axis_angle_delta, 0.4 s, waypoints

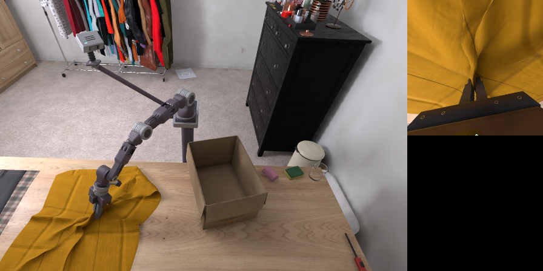R 645 -406 18, 36 -27 -89, 60 80 0, 7. Camera 1119 80 1038, -72 2 -69, -1 100 4

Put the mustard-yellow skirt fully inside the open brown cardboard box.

position: -0.3 0.2 1.0; rotation: 0.21 0.98 0.00 0.5; gripper: 0.7
